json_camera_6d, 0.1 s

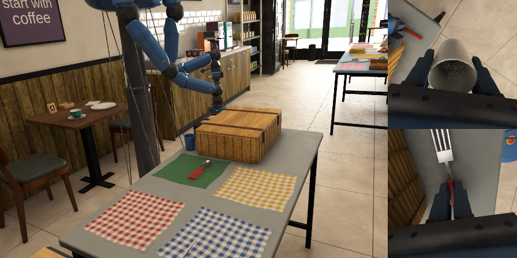R 169 -21 1871, 13 94 31, -88 -3 48, 11. L 153 -262 1965, 8 94 34, 9 -35 93, 59. Base. Camera 1451, -7 -94 -34
{"right": {"position": [0.169, -0.021, 1.871], "rotation": [-0.462, 0.333, -0.822, -0.877, -0.031, 0.480], "gripper": 0.011}, "left": {"position": [0.153, -0.262, 1.965], "rotation": [-0.993, 0.044, 0.107, 0.085, -0.347, 0.934], "gripper": 0.059}, "base": [0.000, 0.000, 0.000]}

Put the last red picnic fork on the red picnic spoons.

{"right": {"position": [0.166, -0.040, 1.864], "rotation": [-0.461, 0.334, -0.822, -0.877, -0.031, 0.480], "gripper": 0.007}, "left": {"position": [0.153, -0.262, 1.965], "rotation": [-0.993, 0.044, 0.107, 0.086, -0.347, 0.934], "gripper": 0.056}, "base": [0.000, 0.000, 0.000]}
